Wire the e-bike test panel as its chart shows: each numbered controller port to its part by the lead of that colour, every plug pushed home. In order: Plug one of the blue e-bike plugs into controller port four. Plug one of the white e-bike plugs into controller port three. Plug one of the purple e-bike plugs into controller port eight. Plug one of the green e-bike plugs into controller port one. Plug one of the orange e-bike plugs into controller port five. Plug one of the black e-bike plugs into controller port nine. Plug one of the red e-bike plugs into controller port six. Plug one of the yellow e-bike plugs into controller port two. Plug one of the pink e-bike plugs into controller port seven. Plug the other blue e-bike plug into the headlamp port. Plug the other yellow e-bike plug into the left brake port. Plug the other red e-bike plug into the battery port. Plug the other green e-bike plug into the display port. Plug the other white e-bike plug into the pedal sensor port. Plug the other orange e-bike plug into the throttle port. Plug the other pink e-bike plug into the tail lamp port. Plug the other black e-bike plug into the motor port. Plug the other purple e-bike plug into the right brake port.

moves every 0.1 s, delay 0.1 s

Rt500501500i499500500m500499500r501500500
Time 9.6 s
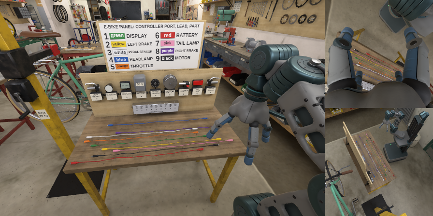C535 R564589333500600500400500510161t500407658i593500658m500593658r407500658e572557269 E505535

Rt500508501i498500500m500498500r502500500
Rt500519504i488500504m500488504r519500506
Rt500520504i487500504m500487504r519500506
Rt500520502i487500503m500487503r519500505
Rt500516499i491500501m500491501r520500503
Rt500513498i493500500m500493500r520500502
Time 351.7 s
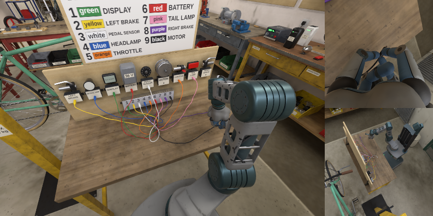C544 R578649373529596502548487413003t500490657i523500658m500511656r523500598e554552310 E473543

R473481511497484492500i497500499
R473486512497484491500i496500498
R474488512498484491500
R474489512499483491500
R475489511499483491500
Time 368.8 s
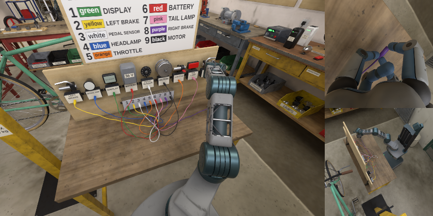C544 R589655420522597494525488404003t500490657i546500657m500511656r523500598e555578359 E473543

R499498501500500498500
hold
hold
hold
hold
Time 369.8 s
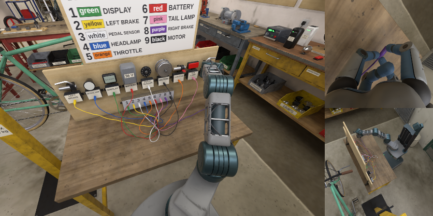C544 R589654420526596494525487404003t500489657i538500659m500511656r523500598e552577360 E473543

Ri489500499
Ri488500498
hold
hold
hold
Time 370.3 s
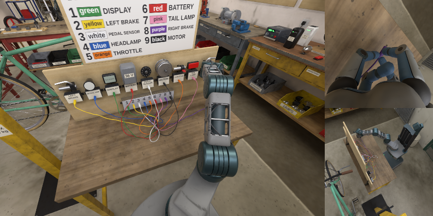C544 R589654420526596494525487404003t500489657i524500658m500511656r523500598e552577360 E473543

R500498500i498500500
R497488501500499500500i497500500
R494477502500497499500
R493473503499492496500
R494477503497486494500
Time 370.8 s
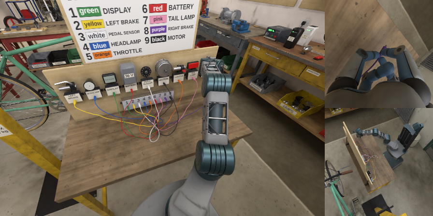C544 R588647421527596495528487405003t500489657i522500658m500511656r523500598e550576360 E473543

R495482503496483493500
R497486503497482493500i499500499
R499489502497482492500
R499489502498482492500
R498489503499482492500
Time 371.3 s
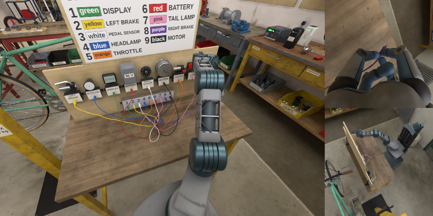C544 R587639423540592501554478419003t500489657i522500657m500511656r523500598e542572360 E473543

R498488503499483492500
R498489503499483493500
R498489503500482493500
R500489501501482493500
R500489501501482493500
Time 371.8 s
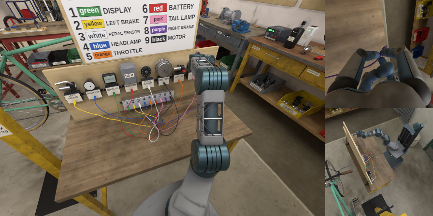C544 R586633424549586515573468440003t500489657i521500657m500511656r523500598e540565352 E473543

R499489503501482493500
R498489503502482494500
R499489502502482494500
R500489501503482494500i501500500
R500489501503482494500i502500501e513492474
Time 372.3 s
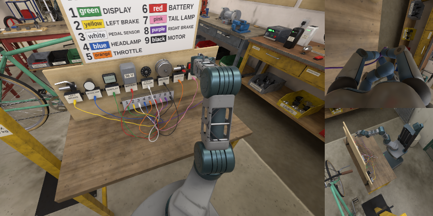C544 R586627426552579534585459466003t500489657i521500657m500511656r523500598e542559340 E473543

R500489502503482494500
R501490502503482495500
R500490502504481495500i499500500
R500489502504481495500i499500500
R501489502504482495500
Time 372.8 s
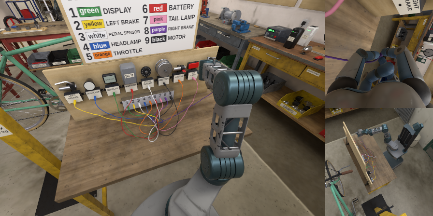C544 R585621428545570555587451492003t500489657i523500658m500511656r523500598e549555327 E473543

R501489502504482496500
R501490502505482496500
R501491503505482496500
R500493507505483495500
R497498515505486494500
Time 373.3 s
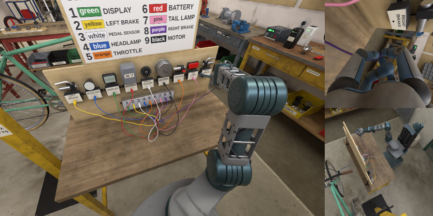C544 R585616430530562572581443515003t500489657i522500658m500511656r523500598e555553316 E473543

R493505523504490493500
R490510528503494493500
R490512527503498493500
R491511523502500493500
R492509520502500494500
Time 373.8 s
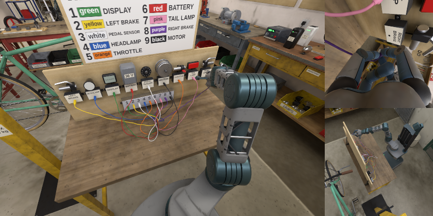C544 R581619442528554579571433521003t500489657i522500658m500511656r523500598e555556324 E473543

R495506512
hold
hold
hold
hold
R504500489
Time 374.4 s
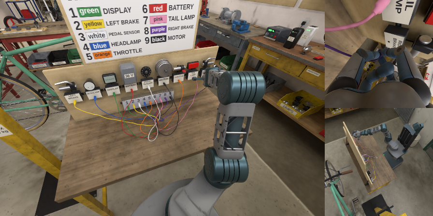C544 R580621447530552580568429520003t500489657i522500658m500511656r523500598e553557330 E473543

R508500476
R510502464497502503500
R508506458494503506500
R503510459491504509500
R500513463488505511500e506497477
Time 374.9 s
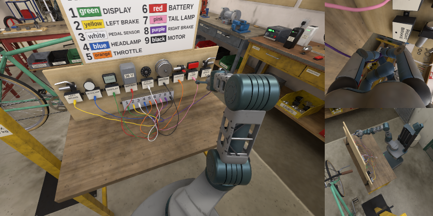C544 R583622433530556578571433521003t500489657i522500658m500511656r523500598e555554319 E473543

R498514466486505512500
R497514467485505513500
R497514467485505513500
R497514467485504513500
R498514467485503512500
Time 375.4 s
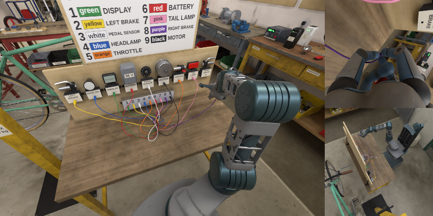C544 R582630414522577560585455527003t500489657i522500658m500511656r523500598e557553309 E473543

R498514467484502512500
R498515468484502512500
R498515468484502512500
R498516468484501512500
R499518470485500511500
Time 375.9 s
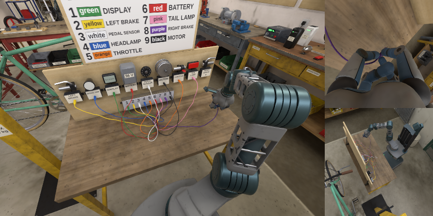C544 R580638397506593537593482531003t500489657i522500658m500511656r523500598e560553307 E473543

R499523477489499509500
R499527485492500506500
R499527493
R500524498
R500521499
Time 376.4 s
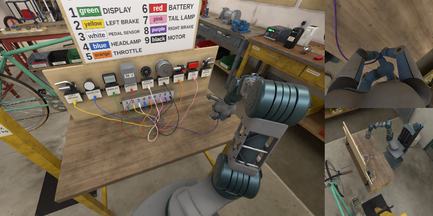C544 R579650386493598520594500533003t500489657i522500658m500511656r523500598e564554311 E473543

R500518499
R500511500
R500504500
hold
hold
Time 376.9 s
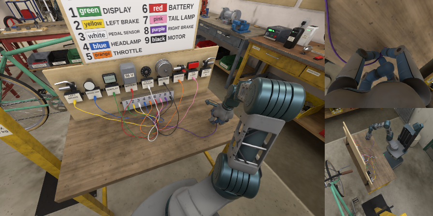C544 R579658386493598520595500533003t500489657i522500658m500511656r523500598e566555315 E473543

hold
Rt500497500i502500500m500502500
hold
Rt500497500
Rt500497500i502500500m500502500
Rt500497500i502500500m500502500
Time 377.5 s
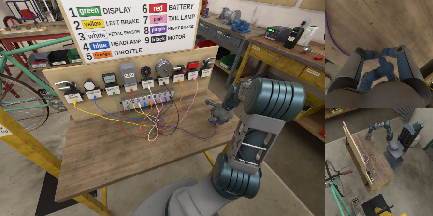C544 R579658386493598520595500533008t500486657i524500658m500513656r523500598e566555315 E473543

Rt500497500i502500500m500502500
Rt500497500i502500500m500502500
Rt500497500i502500500m500502500
Rt500497499m500502500
Rt500497499i502500500m500502500
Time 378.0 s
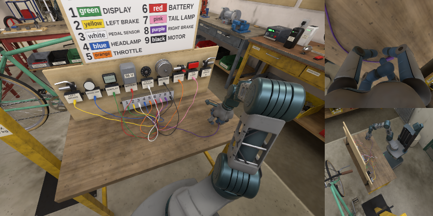C544 R579658386493598520595500533015t500482657i527500658m500516656r523500598e566555315 E473543

Rt500497499i502500500m500502500
Rt500497499i502500500m500502500
Rt500497499i502500500m500502500
Rt500496500i502500500m500502500
Rt500495501i502500500m500502500
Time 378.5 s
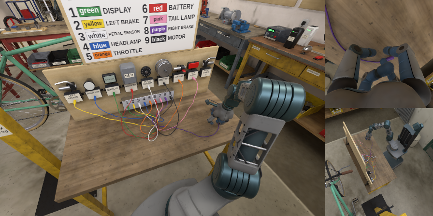C544 R579658386493598520595500533022t500477655i529500658m500518656r523500598e566555315 E473543

Rt500494501i502500500m500502500
Rt500495501i502500500m500502500
Rt500495500i502500499m500502499
Rt500495500i502500499m500502499
Rt500494500i502500499m500502499
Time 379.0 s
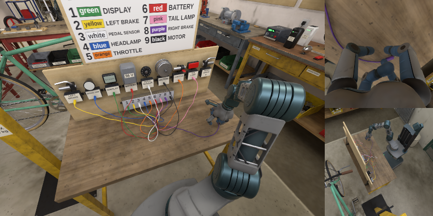C544 R579658386493598520595500533032t500470656i532500658m500521656r523500598e566555315 E473543

Rt500494501i503500500m500502500
Rt500493501i503500500m500503500
Rt500493501i504500500m500503500
Rt500494500m500503500
Rt500494500i504500500m500503500
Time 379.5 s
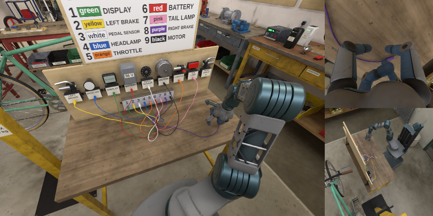C544 R579658386493598520595500533045t500460657i536500657m500524655r523500598e566555315 E473543

Rt500494500i504500500m500504500
R500498500499500500500i513500500m500513502
R499489500496500499500i513500500m500513502
R499480501493500498500m500513502
R499472502491500497500m500513501e495500504
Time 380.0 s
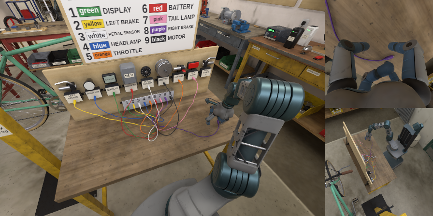C544 R579655386494598517594500533064t500453657i548500657m500536657r523500598e565555315 E473543

R499469502490500496500e495500507
R500470501490500496500e494501509
R499476502491500497500
R499486501
hold
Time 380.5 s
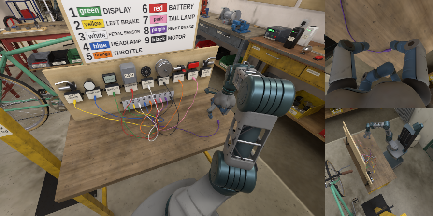C544 R579641386500600501594500533075t500453657i551500657m500547658r523500598e562555318 E473543

R500499500499500500500
hold
hold
Rt500515502i494500500m500493502
Rt500511504
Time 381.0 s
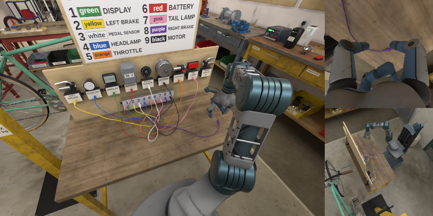C544 R579640386500600500594500533075t500453657i551500657m500547658r523500598e562555319 E473543

Rt500513503m500493502
Rt500517499m500493502
Rt500520497m500492501
Rm500491501
Rm500489499
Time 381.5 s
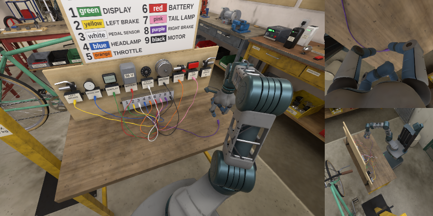C544 R579640386500600500594500533037t500480659i546500657m500536661r523500598e562555319 E473543

Rt500502499m500488498
Rm500487498
Rm500488497
hold
hold
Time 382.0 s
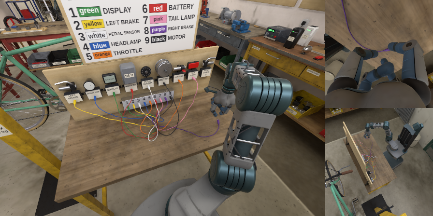C544 R579640386500600500594500533016t500484657i546500657m500519658r523500598e562555319 E473543

R502505500500503500500
R505509501501508500500
R507512501501511500500m500499500
R507513501502511500500
R507514501502512500500
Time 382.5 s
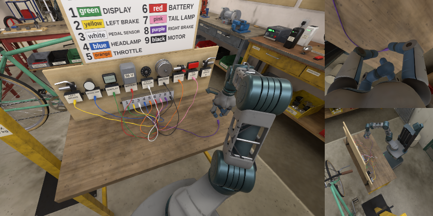C544 R581644387500600501598500522013t500484657i546500657m500516657r523500598e562556320 E473543

R507514501502512500500
R508514501502512500500
R507514501502512500500
R507514501502512500500
R507514501502512500500
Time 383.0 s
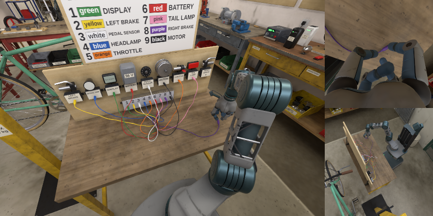C544 R585652387500600504600500500013t500484657i545500657m500516657r523500598e564557322 E473543

R507512501501511500500
R506510501501509500500
R503506501
hold
hold
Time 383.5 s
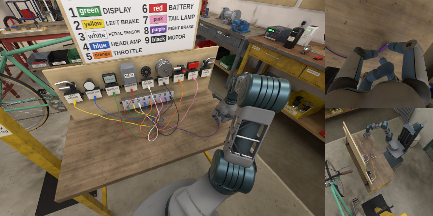C544 R588657388500600506599500485013t500484657i545500657m500516657r523500598e566558324 E473543

R499501500499500497500
R499503500497501495500
R498504501496501493500
R499505501496501493500
R498505501496501493500
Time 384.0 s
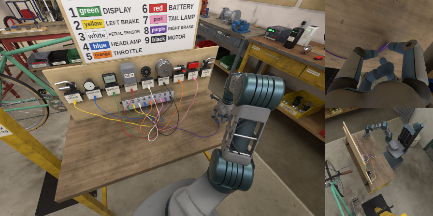C544 R588658388508600502598493484013t500484657i545500657m500516657r523500598e563558326 E473543

R499505501496501493500
R498506501497500494500
R499508500498500496500
R500508500
R500508500499500499500
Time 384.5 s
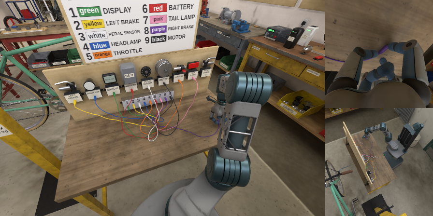C544 R588662388517599497597483484013t500484657i545500657m500516657r523500598e560559331 E473543

R500505500
hold
hold
hold
hold
R500501500499501500500
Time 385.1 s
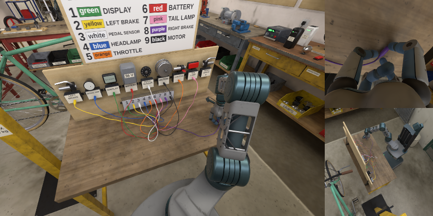C544 R588663388518598496597482484013t500484657i546500657m500516657r523500598e560560333 E473543

hold
hold
hold
hold
Rt500502500m500498500
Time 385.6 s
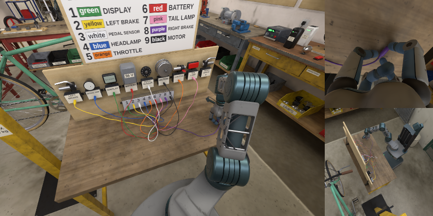C544 R588663388518598496597482483013t500484657i546500657m500516657r523500598e559560333 E473543

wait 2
Rt500502500m500497499
Rt500502500m500497499
Rt500502500m500497499
Rt500503500m500497499
Rt500503499i499500500m500497499
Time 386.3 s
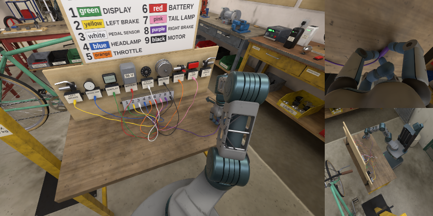C544 R588663388518598496597482483005t500488657i546500657m500512657r523500598e559560333 E473543

Rt500504499
Rt500505498m500496498
Rt500504498
hold
hold
R500499499
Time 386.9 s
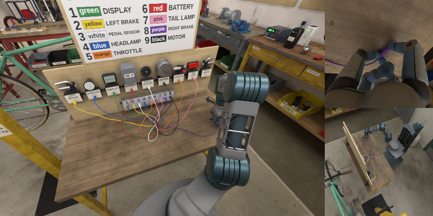C544 R588663388518598496597482483003t500490657i546500657m500511657r523500598e559560333 E473543

R500497499
R500494499502499500500
R499491500506498499500
R498489500508498499500
R497488499509499499500
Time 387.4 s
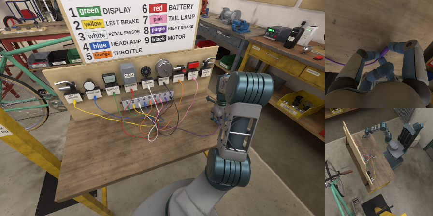C544 R587660388519598501597482484003t500490657i546500657m500511656r523500598e559559330 E473543

R497488499509498499500
R497487499509498498500
R498489499508499499500
R498492499507499499500
R499495499
